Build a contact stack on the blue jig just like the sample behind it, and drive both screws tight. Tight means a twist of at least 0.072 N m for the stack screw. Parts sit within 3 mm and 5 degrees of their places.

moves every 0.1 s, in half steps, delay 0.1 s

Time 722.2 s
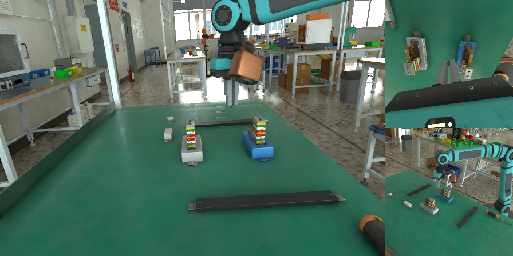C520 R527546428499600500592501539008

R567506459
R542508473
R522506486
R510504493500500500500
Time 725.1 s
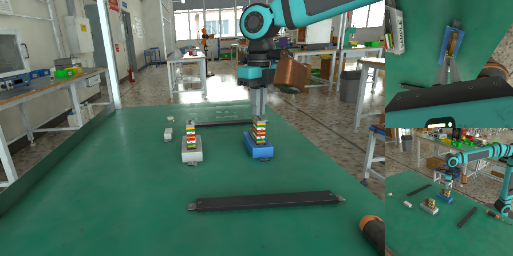C520 R541552419499600500586501551008

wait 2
R502496496
hold
R500498497
R500500497
R500502497
R500504497
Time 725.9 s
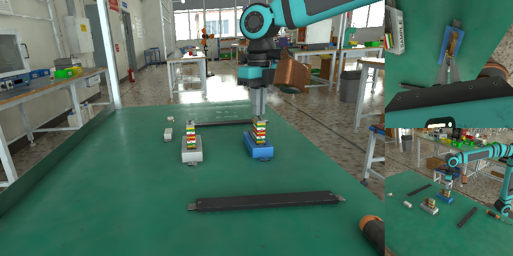C520 R541552419500600500586501551008

R502504499
R502504499
hold
hold
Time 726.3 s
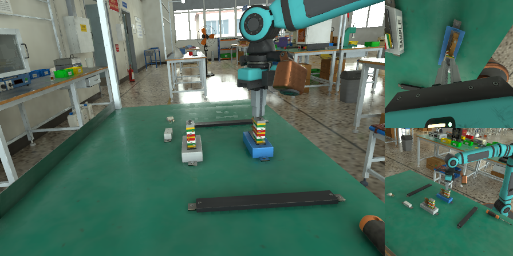C520 R541553419500600500586500551008

hold
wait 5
R503494498500500500510
R503490498500500500507
R503488498
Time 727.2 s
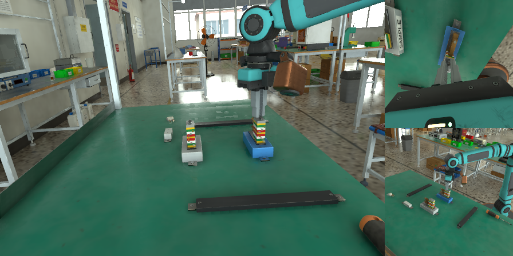C520 R541553419500600500586500551018

R502488499
hold
hold
R500496497
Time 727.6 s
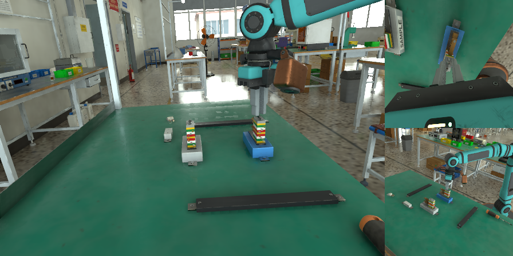C520 R541552419500600500586500551015

hold
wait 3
R503496498500500500485
hold
hold
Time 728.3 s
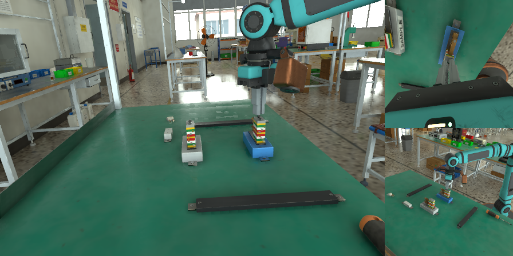C520 R541552419500600500586500551000

R502498499
R502498499500492500500
R502500499500480500500
R502502499500474500500
R502506499
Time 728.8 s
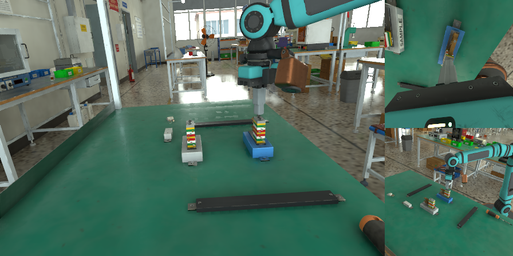C520 R541552419500600499584500554000

R502508499502516499500
R502506499502566499500
R502506499500610500500
R502506499500634500500
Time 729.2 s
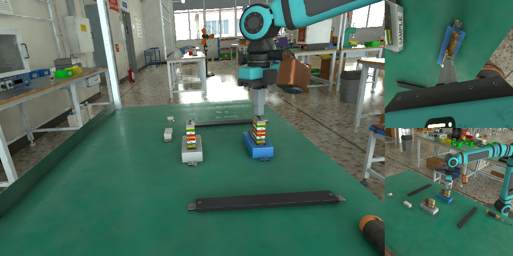C520 R541552419500600500586500550000

R502506499500642500500
R502506499500644500500
R502506499501644502500
R502506499501644502500
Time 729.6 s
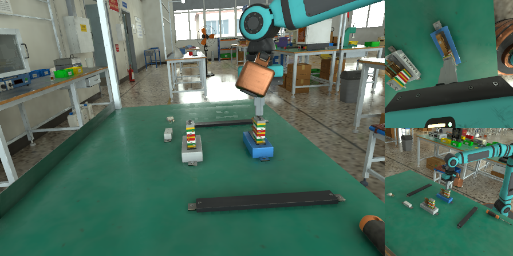C520 R541552419500600500597500474000

R502506499501644502500
R502506499500644500500
R500506500500644500500
R501506502500644500500
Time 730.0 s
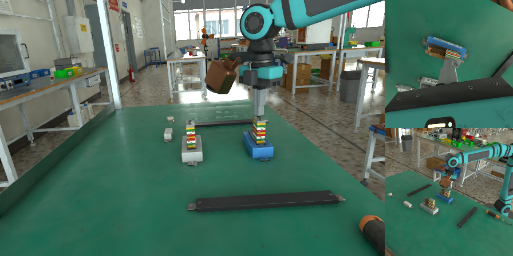C520 R541552419500600500536500407000

R503506500502644499500
R503506500502644499500
R503506500502644499500
R503506500502644499500
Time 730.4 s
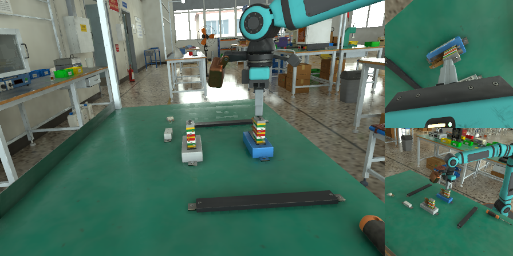C520 R541552419500600499465499406000

R503506500502644499500
R503506500502644499500
R503506500502644499500
R504506499500644497500
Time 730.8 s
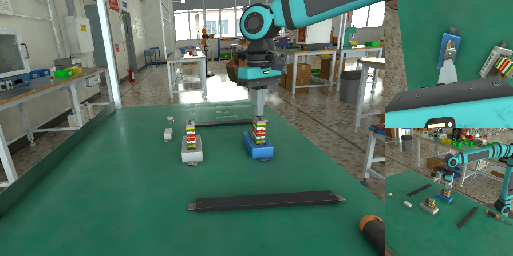C520 R541552419499600499407499463000

R504506499500644497500
R504506499500644497500
R504506499500644497500
R504506499499644498500
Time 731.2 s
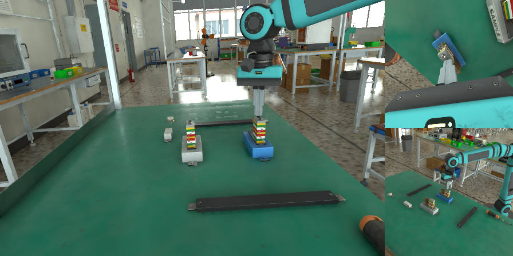C520 R541552419499600500410499544000

R504506499499644498500
R504506499499644498500
R504506499499644498500
R503506498499630498500
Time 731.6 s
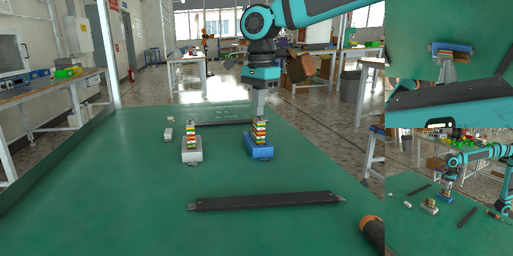C520 R541552419499600500473500596000

R503506498499588498500
R503506498499544498500
hold
hold
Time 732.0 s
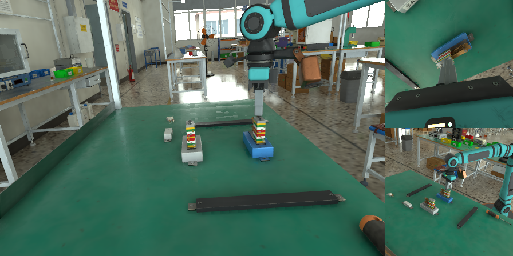C520 R541552419499600500530500595000

hold
R503500498
R503494498500492500500
R503492498500454500500
R503492498500408500500
